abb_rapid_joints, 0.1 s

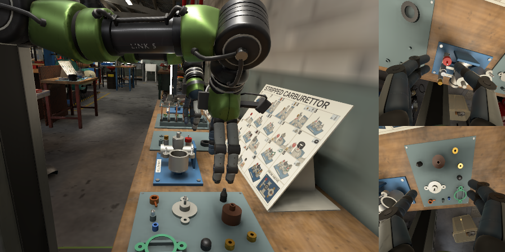R joints 14 4 89 40 -101 81, 480 -248 147, 0 0 -100, 0 -100 0, 99, tips 0 -59 145, 12 57 147, -12 57 147. L joints -11 -1 92 36 -78 108, 458 89 126, -1 3 -100, 19 -98 -4, 47, tips 0 33 146, 12 -31 147, -12 -31 147. Torso joints 826. Base. Camera 388 -641 331, 8 96 -28, 100 -7 6
T_ROB_R: MoveAbsJ [13.7,4.3,88.7,39.6,-101.0,81.1], vmax, fine, tool0;
T_ROB_R: g_MoveTo 99.1;
T_ROB_R: Set_thumb [0.0,-58.7,145.4];
T_ROB_R: Set_index [11.5,57.5,146.7];
T_ROB_R: Set_middle [-11.5,57.5,146.7];
T_ROB_L: MoveAbsJ [-10.8,-1.3,92.0,36.0,-77.6,107.9], vmax, fine, tool0;
T_ROB_L: g_MoveTo 46.9;
T_ROB_L: Set_thumb [0.0,32.9,146.0];
T_ROB_L: Set_index [11.5,-31.2,147.2];
T_ROB_L: Set_middle [-11.5,-30.8,146.9];
Set_torso [825.6];
Set_base [0.0,0.0,0.0];

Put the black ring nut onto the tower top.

T_ROB_R: MoveAbsJ [13.7,4.3,88.8,39.5,-101.0,81.1], vmax, fine, tool0;
T_ROB_R: g_MoveTo 99.2;
T_ROB_R: Set_thumb [0.0,-59.0,145.4];
T_ROB_R: Set_index [11.5,57.6,146.0];
T_ROB_R: Set_middle [-11.5,57.6,146.1];
T_ROB_L: MoveAbsJ [-2.1,2.3,84.1,36.6,-72.1,107.2], vmax, fine, tool0;
T_ROB_L: g_MoveTo 52.9;
T_ROB_L: Set_thumb [0.0,35.8,145.8];
T_ROB_L: Set_index [11.5,-34.6,147.0];
T_ROB_L: Set_middle [-11.5,-34.3,146.5];
Set_base [0.2,0.1,0.0];
